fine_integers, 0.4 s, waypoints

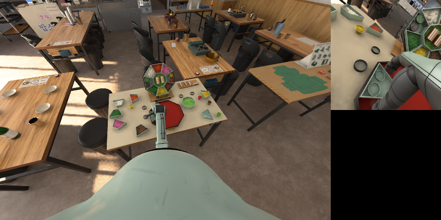R 670 100 841, 0 0 -100, 96 28 0, 100, tips 19 -4 149, 30 116 150, 8 115 150, -13 48 79. Base. Head 1 53. Camera 104 1 1679, 60 1 -80, 1 -100 0
66999,9994,84143,18877,25105,21,10039,1894,-366,14880,3049,11625,15011,798,11540,14979,-1313,4828,7936,0,0,0,147,9308

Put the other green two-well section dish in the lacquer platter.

66897,9798,87695,18674,25236,0,10181,1994,-567,14880,3047,11776,15012,798,11842,14979,-1310,4886,7906,0,0,0,147,9308
